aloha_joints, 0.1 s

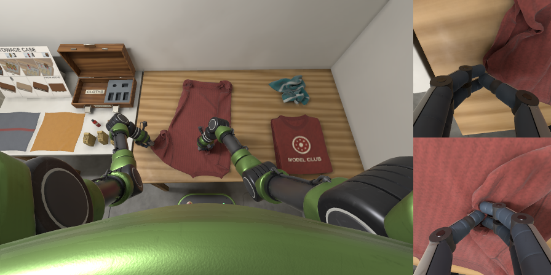R joints -24 11 55 40 -74 72, 429 2 26, 2 -3 -100, 46 -89 3, 0, tips 0 -5 146, 12 5 147, -12 5 147. L joints 25 10 61 30 -97 47, 442 326 48, 1 0 -100, -26 -97 0, 0, tips 0 4 142, 12 -4 146, -12 -4 146. Torso joints 841. Base. Head 0 68. Camera 91 2 1021, 37 0 -93, 0 -100 0
[0.431, 0.177, 1.061, 0.527, -1.701, 0.817, 0.00, 0.000, 0.004, 0.142, 0.012, -0.004, 0.146, -0.012, -0.004, 0.146, -0.415, 0.198, 0.967, 0.697, -1.287, 1.265, 0.00, 0.000, -0.005, 0.146, 0.012, 0.005, 0.147, -0.012, 0.005, 0.147, 0.841, 0.000, 0.000, 0.000, -0.002, 1.185]

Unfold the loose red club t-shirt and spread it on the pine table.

[0.431, 0.176, 1.063, 0.527, -1.702, 0.818, 0.00, 0.000, 0.006, 0.143, 0.012, -0.006, 0.147, -0.012, -0.006, 0.147, -0.381, 0.136, 1.110, 0.693, -1.346, 1.290, 0.00, 0.000, 0.025, 0.126, 0.012, -0.019, 0.133, -0.012, -0.020, 0.133, 0.841, 0.000, 0.000, 0.000, -0.002, 1.184]
